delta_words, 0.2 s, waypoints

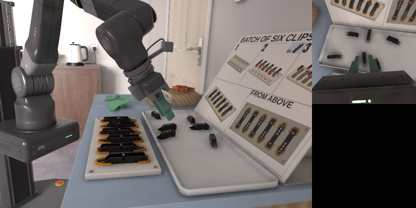R 33 161 548, 51 82 25, 42 0 -91, 26. Camera 214, 1 24 97, 100 -4 0

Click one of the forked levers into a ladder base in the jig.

R right 2 down 3 away 1 tipaway 0
